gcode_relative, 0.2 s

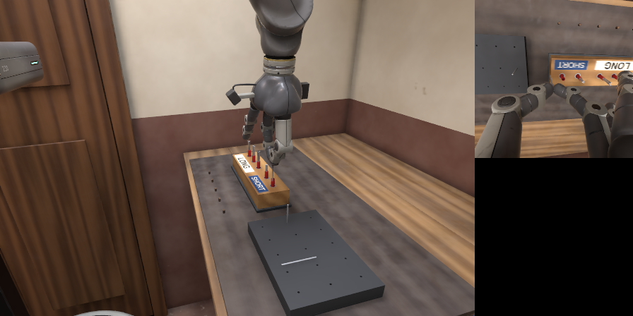R 622 -56 161, 0 12 -99, 3 99 12, 0, tips 0 -12 175, 30 107 171, 0 9 178, -30 104 172. Camera 399 -584 397, 24 89 -40, 96 -27 -3

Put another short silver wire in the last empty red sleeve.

G91 G1 X11.0 Y17.5 Z-4.6
M100 (index) 0.0 -1.9 1.0
M100 (ring) 0.0 -3.4 1.1
